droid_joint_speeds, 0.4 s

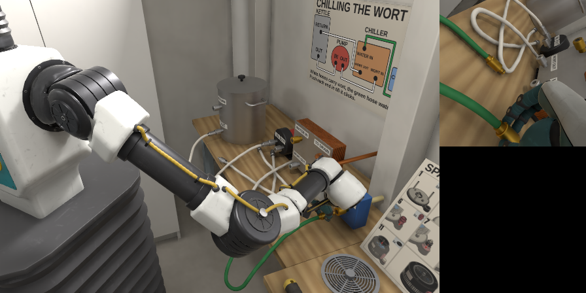R joints 4 51 75 83 -52 -77, 440 -526 61, 25 -17 -95, 68 73 5, 14, tips 15 31 124, 23 60 125, 6 60 125, -10 43 56, -22 42 51. Torso joints 405. Base. Camera -308 -612 726, 75 43 -51, 47 -88 -5

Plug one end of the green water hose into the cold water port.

[0.12, -0.04, -0.12, -0.03, -0.07, -0.07, 1.00, 0.000, 0.000, 0.000, 0.000, 0.000, 0.000, 0.000, 0.000, 0.000, 0.000, 0.000, 0.000, 0.000, 0.000, 0.000, 0.000, 0.000, 0.000, 0.000]
